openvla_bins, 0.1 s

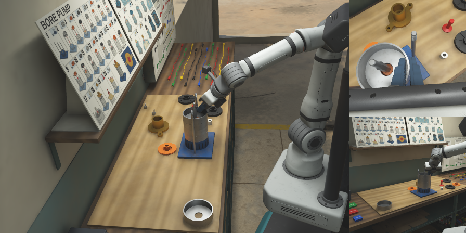R 102 -30 1422, -43 48 76, 63 -45 64, 7. Base. Camera 871, -9 -85 -51

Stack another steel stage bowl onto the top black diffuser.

128 128 128 128 128 128 41 128 128 128
